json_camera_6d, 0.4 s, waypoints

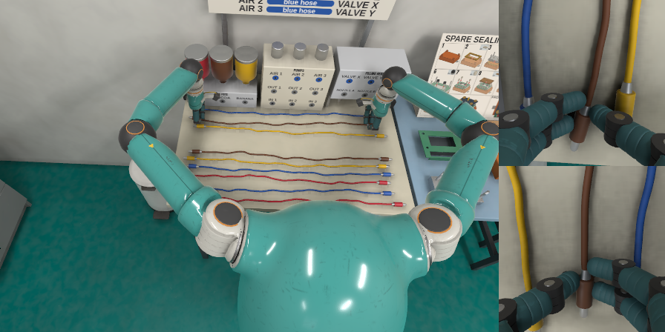R 450 -156 1191, 0 50 87, 4 -87 50, 7, tips 0 -10 143, 12 12 144, -12 15 145. L -188 -182 1190, -3 48 87, -3 87 -48, 7, tips 0 15 144, 12 -5 146, -12 -14 146. Base. Camera 951, 2 -51 -86
{"right": {"position": [0.450, -0.156, 1.191], "rotation": [-0.999, -0.032, 0.020, 0.038, -0.866, 0.499], "gripper": 0.007, "thumb": [0.000, -0.010, 0.143], "index": [0.012, 0.012, 0.144], "middle": [-0.012, 0.015, 0.145]}, "left": {"position": [-0.188, -0.182, 1.190], "rotation": [0.999, 0.047, 0.012, -0.035, 0.874, -0.485], "gripper": 0.007, "thumb": [0.000, 0.015, 0.144], "index": [0.012, -0.005, 0.146], "middle": [-0.012, -0.014, 0.146]}, "base": [0.000, 0.000, 0.000]}

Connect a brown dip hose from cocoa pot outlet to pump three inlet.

{"right": {"position": [0.444, -0.165, 1.168], "rotation": [-1.000, -0.001, 0.004, 0.003, -0.864, 0.503], "gripper": 0.000, "thumb": [0.000, 0.003, 0.136], "index": [0.012, 0.002, 0.140], "middle": [-0.012, 0.003, 0.140]}, "left": {"position": [-0.183, -0.192, 1.168], "rotation": [0.997, 0.078, -0.004, -0.070, 0.870, -0.487], "gripper": 0.000, "thumb": [0.000, -0.002, 0.137], "index": [0.012, 0.009, 0.140], "middle": [-0.012, 0.000, 0.141]}, "base": [0.000, 0.000, 0.000]}
